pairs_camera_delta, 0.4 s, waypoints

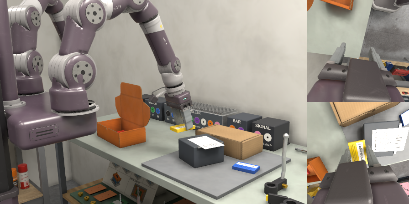R 112 79 1231, 26 91 32, 51 15 -85, 49. L -360 -37 1561, 3 98 22, -79 16 -60, 73. Base. Camera 464, -3 -98 -21

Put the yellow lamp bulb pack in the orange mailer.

R: position x=-140 y=-4 z=+59 rotation rx=-0.2 ry=-4.0 rz=-0.3 grip=-5 | L: position x=+0 y=+0 z=+0 | base forward=+0 left=+0 turn_left=+0.0
